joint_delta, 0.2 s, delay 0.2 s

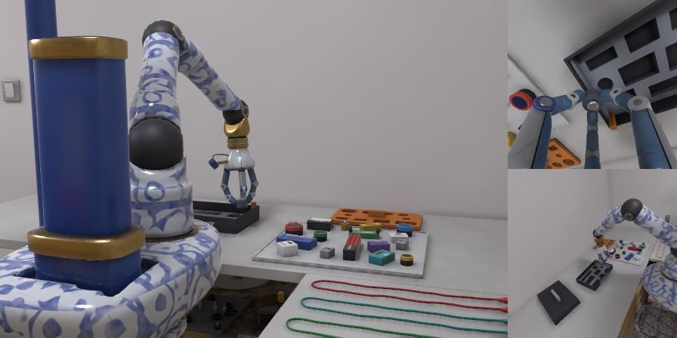R joints -29 44 -37 95 27 51 -47, 552 7 82, -2 -7 -100, 88 48 -5, 28, tips 0 -21 147, 19 11 147, -19 11 146. Torso joints 527. Base. Camera -862 -522 401, 93 32 -15, 33 -94 -1

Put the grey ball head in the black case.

R488522511482507496528485t500506498i493495497m506497497 B500500500
